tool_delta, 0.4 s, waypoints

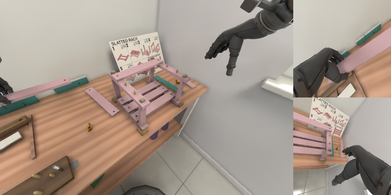R 257 175 351, 0 100 0, -17 0 99, 96, tips 15 -12 123, 21 106 124, 4 106 125, -13 107 122, -28 104 102. L -529 305 294, -2 100 3, 60 4 -80, 44, tips 14 -16 124, 20 -75 125, 4 -75 125, -12 -75 122, -27 -72 110. Base. Camera 1263, 2 71 70, 100 -3 0

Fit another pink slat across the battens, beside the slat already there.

R504500499500500500500 L497498502500500500485t500471492i501515496m500508498r500505499l500500500 B497483500
